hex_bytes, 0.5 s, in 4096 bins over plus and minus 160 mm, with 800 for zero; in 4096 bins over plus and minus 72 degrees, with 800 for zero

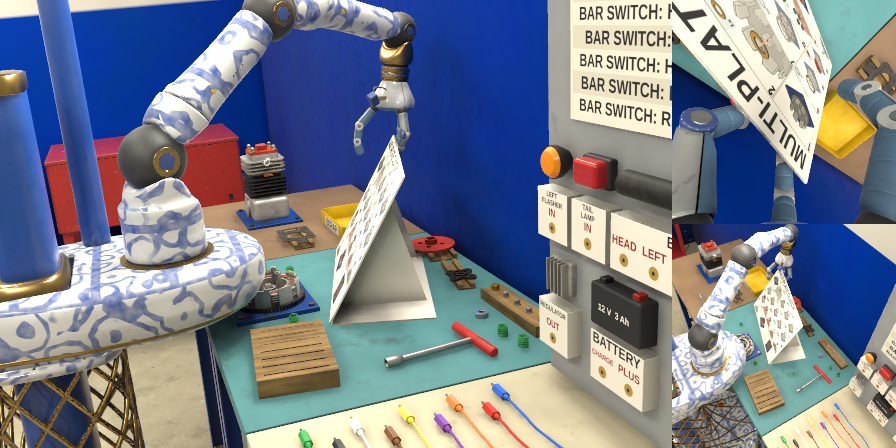R 88 313 1606, -14 99 -1, -47 -5 88, 62, tips 0 -29 147, 54 31 146, -22 13 147. Base. Camera 1355, -2 28 96, 100 9 0

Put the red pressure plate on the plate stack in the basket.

800800800800800800AC38007FD7FC7717AA80E8447DC7FB800800800
